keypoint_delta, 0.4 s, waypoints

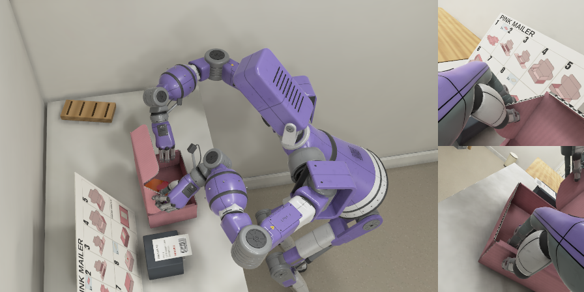R -164 1503 1229, 2 100 -6, 23 -7 -97, 4, tips 15 36 124, 21 55 125, 3 56 125, -14 57 121. L -178 1376 958, -74 63 23, 29 -1 96, 0, tips 15 -39 124, 21 -51 126, 5 -52 124, -13 -51 122. Base. Camera 1559, 1 76 65, 100 -1 0

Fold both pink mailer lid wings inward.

R500500500501499496499500505t504531485i499485494m502490495r501495498 L512502522498499499497498499t500502500i500496501m500498500r499497500
